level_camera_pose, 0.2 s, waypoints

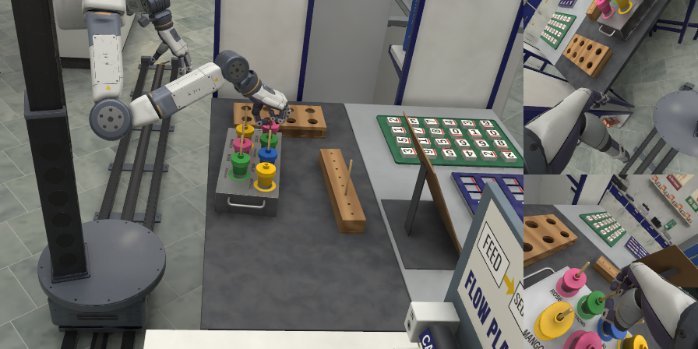R 85 795 1379, 9 100 2, 97 -9 22, 8, tips 17 31 106, 18 63 108, 7 44 71, -10 41 61, -21 39 56. L -245 823 1744, -28 96 10, -91 -29 28, 96, tips 15 12 123, 21 -106 124, 4 -106 125, -13 -107 122, -28 -104 102. Base. Camera 953, 4 57 82, 100 -7 0
R521699595509600502597491522008t500500500i500500500m500500500r500500500l500500500 L439706686472596510409471528096t500500500i500500500m500500500r500500500l500500500 B500500500

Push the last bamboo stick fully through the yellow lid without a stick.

R522693594509600502597491522007i500500499m499500503r500500502l500500502
